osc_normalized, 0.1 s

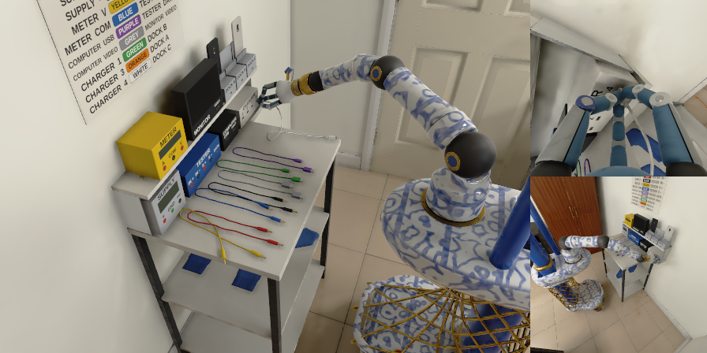R 770 -373 867, 89 2 -45, -45 -2 -89, 4, tips 0 -1 144, 13 7 145, -12 7 145. Base. Camera 180 912 1749, 31 -67 -67, -92 -38 -4

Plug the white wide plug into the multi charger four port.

[0.002, -0.002, 0.004, 0.000, 0.000, 0.000, 0.89, 0.000, 0.000, 0.000, 0.000, 0.000, 0.000, 0.000, 0.000, 0.000, 0.000, 0.000, 0.000]
